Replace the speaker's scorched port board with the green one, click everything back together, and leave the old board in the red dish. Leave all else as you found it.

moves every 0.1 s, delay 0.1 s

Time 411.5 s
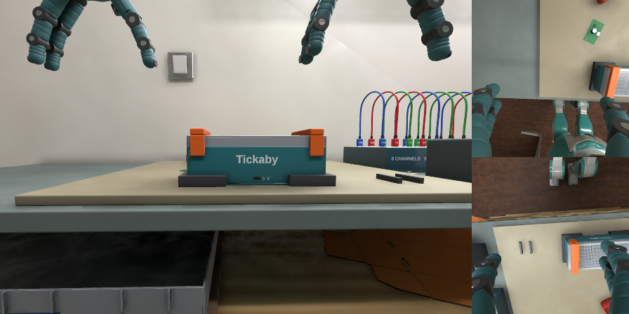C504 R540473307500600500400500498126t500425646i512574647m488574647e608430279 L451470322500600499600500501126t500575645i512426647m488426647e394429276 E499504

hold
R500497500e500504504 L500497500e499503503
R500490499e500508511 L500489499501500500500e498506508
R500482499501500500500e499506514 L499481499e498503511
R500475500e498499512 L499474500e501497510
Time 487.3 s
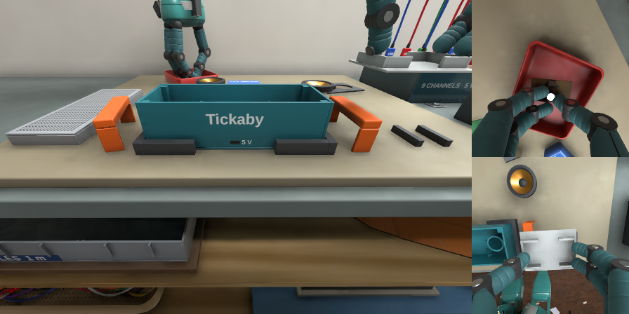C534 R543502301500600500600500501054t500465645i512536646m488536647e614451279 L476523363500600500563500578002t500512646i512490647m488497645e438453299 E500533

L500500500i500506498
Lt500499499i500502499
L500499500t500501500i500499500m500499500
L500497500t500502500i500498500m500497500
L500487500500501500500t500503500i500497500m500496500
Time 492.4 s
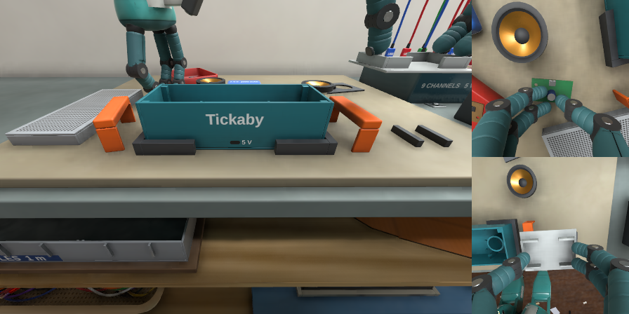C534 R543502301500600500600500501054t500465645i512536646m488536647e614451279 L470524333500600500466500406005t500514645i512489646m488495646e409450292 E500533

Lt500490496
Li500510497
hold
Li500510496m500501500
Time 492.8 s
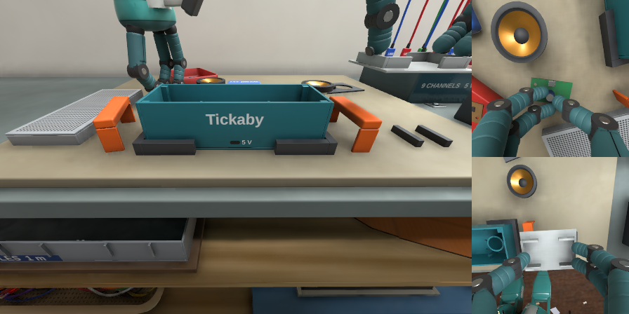C534 R543502301500600500600500501054t500465645i512536646m488536647e614451279 L470524333500600500466500406000t500511644i512489646m488500643e409450292 E500533

L500500500t500493498i500509497m500500501
L500493500t500498500i500505498m500496502
L500480500500499500500
L502475498500492500500
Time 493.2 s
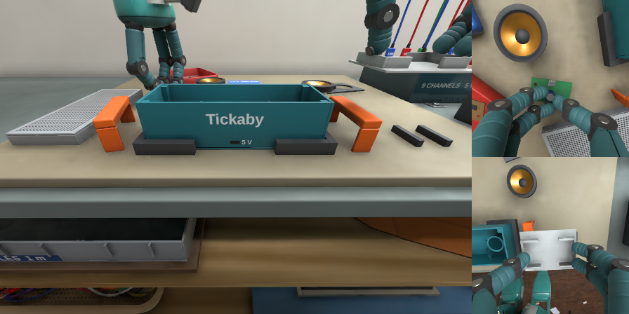C534 R543502301500600500600500501054t500465645i512536646m488536647e614451279 L470521333500600500467500406001t500512645i512489647m488498645e408448291 E500533

L504481496500480500500
L506489494499470500500t500496498i500506498m500501500
L507493493499465499500e503490499
L508496492500463500500
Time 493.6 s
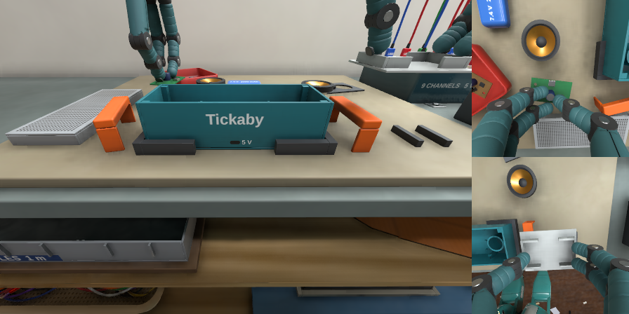C534 R543502301500600500600500501054t500465645i512536646m488536647e614451279 L472515330500600500505499400001t500512645i512489647m488497645e409444291 E500533

L507497492500462500500
L507497492500463500500i500507498
L507496492500463500500t500495498i500508497m500501499
L508496492500462499500t500496499i500507498
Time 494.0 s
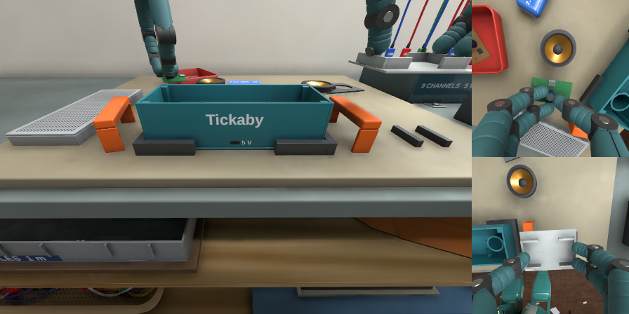C534 R543502301500600500600500501054t500465645i512536646m488536647e614451279 L476513327500600500556500417001t500512645i512489647m488498645e411441290 E500533

L508497492499462499500e504491499
L507497492499463500500t500494498i500508497
L508496492500463500500t500495498i500507497m500499501
L507497492500462500500t500494498i500508497m500500501
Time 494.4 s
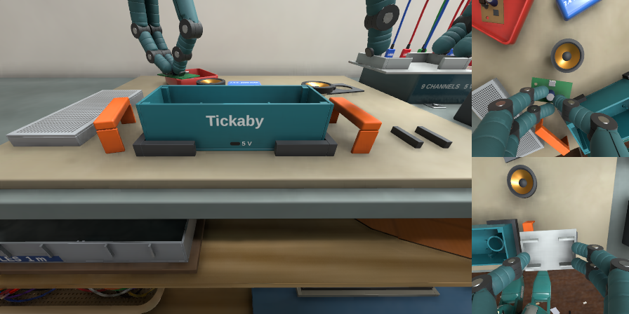C534 R543502301500600500600500501054t500465645i512536646m488536647e614451279 L479512324500600500591500460000t500512645i512490647m488499644e413438290 E500533

L507496492500462500500t500496498i500507497m500499501
L508496492499463500500t500495498i500508497m500501500
L508496493499463499500t500493497i500509496m500502499e507489499
L508496493500462499500t500495498i500508497m500501500
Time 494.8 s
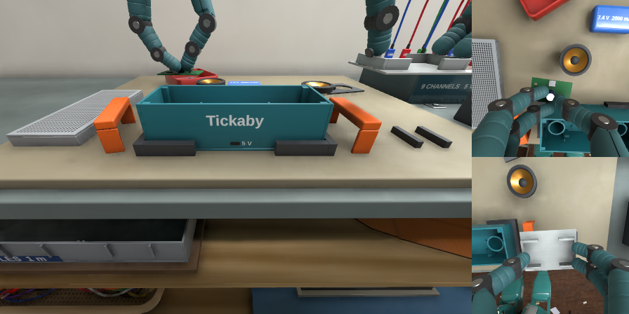C534 R543502301500600500600500501054t500465645i512536646m488536647e614451279 L482510320500600500599500514000t500512645i512490647m488499645e415434290 E500533

L507496492500462500500t500496498i500507497m500499500
L507496492499462500500t500495498i500508497m500499500
L507497492499462500500t500493497i500509496m500501499
L508497492500463500500t500492497m500502499
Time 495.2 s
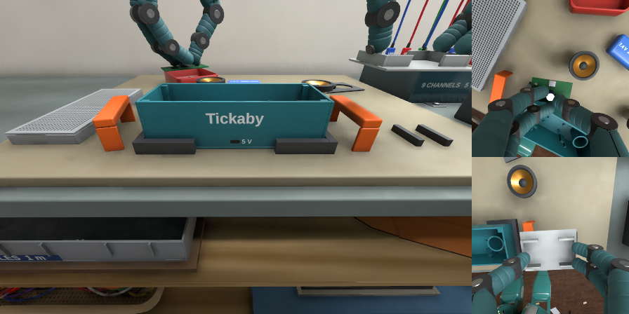C534 R543502301500600500600500501054t500465645i512536646m488536647e614451279 L485508317500600500576500564000t500512645i512490647m488499644e417431290 E500533

L508497492500463500500t500491497i500510496m500503499
L507496492500462500500t500490496i500511495m500503499e509487497
L507496492499462499500t500491496i500512495
L508496492499463499500t500490496i500513495m500503499
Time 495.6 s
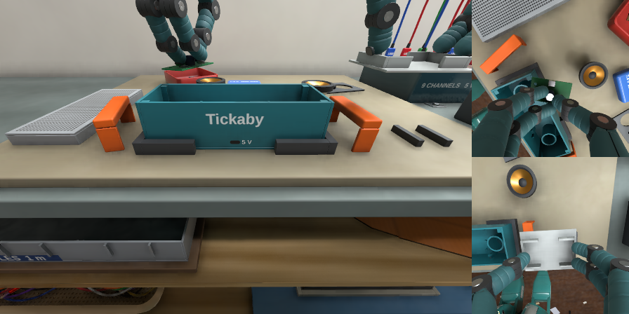C534 R543502301500600500600500501054t500465645i512536646m488536647e614451279 L489507314500600500531500595000t500511645i512489647m488501644e421426288 E500533

L508498492500463500500
L507496492500462500500
L507496492499462500500e510486495
L507497492499463500500e511486495
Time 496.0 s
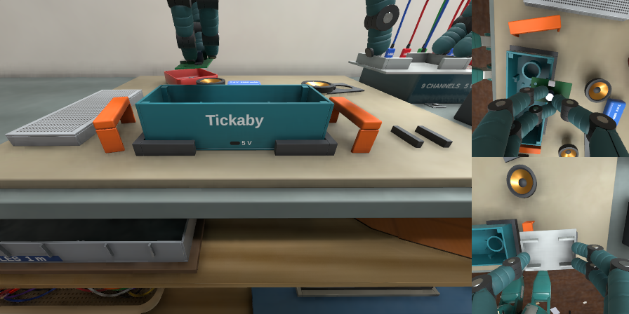C534 R543502301500600500600500501054t500465645i512536646m488536647e614451279 L492505311500600500476500597000t500510645i512489647m488501644e424421287 E500533

L508496492500463500500
L508496492500462500500t500492497i500512495m500501499
L507497492500462500500t500491496i500513494m500502499
L507497492500463500500i500514494
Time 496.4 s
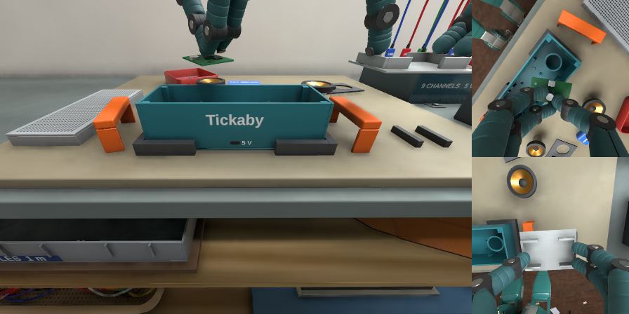C534 R543502301500600500600500501054t500465645i512536646m488536647e614451279 L495504307500600501429499570000t500511645i512489647m488501644e429416285 E500533

L507496492500463499500t500490496m500503499
L508496492499462499500
L508496492499462500500
L507502493500466500500
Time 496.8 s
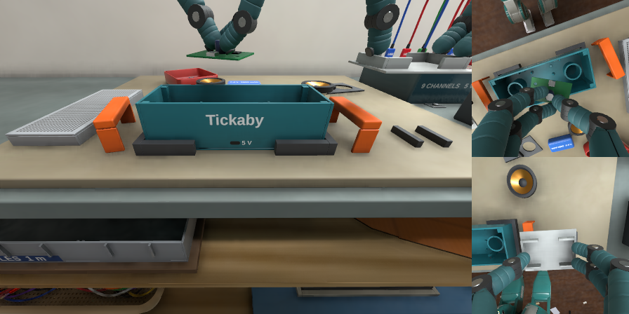C534 R543502301500600500600500501054t500465645i512536646m488536647e614451279 L498502304500600501402500522000t500511645i512489647m488501644e433411282 E500533

L506512494500471500500e515492496
L504522496499480500500t500492496i500513495m500501499e516498500
L502529498500490500500t500496498i500510496m500498500e518503503
L500531499t500497499i500509497m500498501e517505504
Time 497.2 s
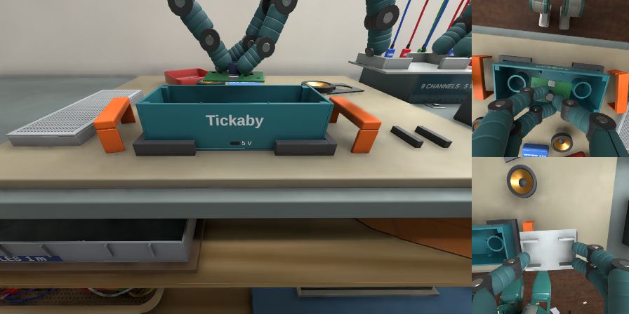C534 R543502301500600500600500501054t500465645i512536646m488536647e614451279 L500510302500600501400500492000t500511645i512490647m488501644e441410282 E500533

L500527500m500498501e517504503
L500519500e512503502
L500509499t500495498i500508497e506501501
Le502500500
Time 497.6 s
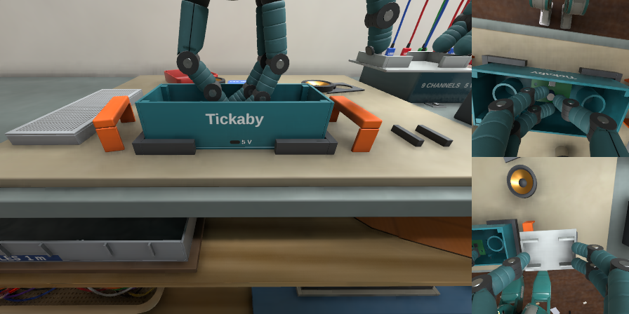C534 R543502301500600500600500501054t500465645i512536646m488536647e614451279 L500519302500600501400500491000t500512646i512490647m488499645e446411283 E500533

hold
hold
L500502500498499501500
L501505499496498503500
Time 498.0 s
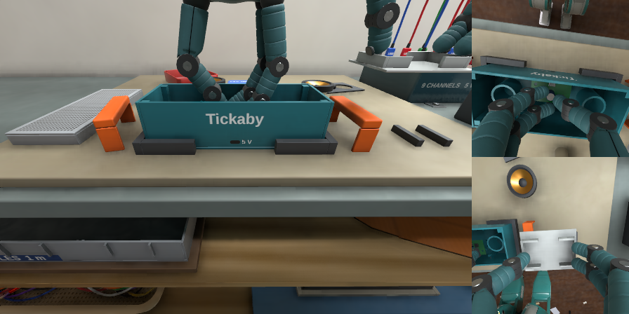C534 R543502301500600500600500501054t500465645i512536646m488536647e614451279 L500519302499600500400499491000t500512646i512490647m488499645e446411283 E500533

L501506499
L501505500
L500505500
L500505500
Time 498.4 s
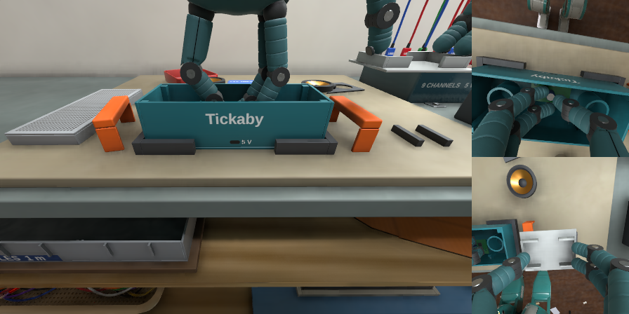C534 R543502301500600500600500501054t500465645i512536646m488536647e614451279 L500521302497600498401497490000t500512646i512490647m488499645e448413285 E500533

L500503500
hold
Lt500494498
Lt500495498
Lt500496499i500506498
Lt500499499i500502499
Lt500501500i500499500m500499500
